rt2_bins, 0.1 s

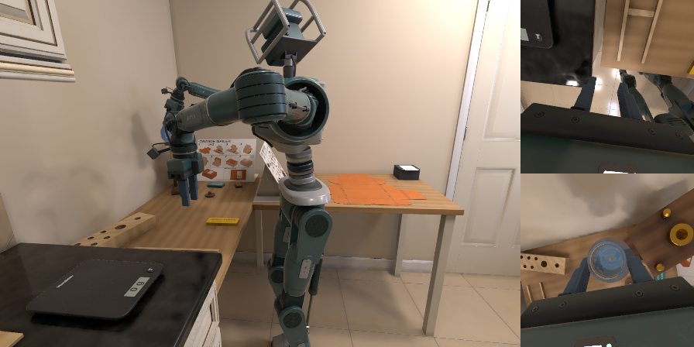R 564 -455 429, 46 -11 -88, -25 -97 -1, 56. L 371 272 271, -1 0 -100, -35 -94 0, 37. Base. Camera 247 983 536, -10 -96 -28, -99 11 -3

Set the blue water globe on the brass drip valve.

0 123 111 135 128 128 128 139 128 128 128 128 128 128 170 128 128 128
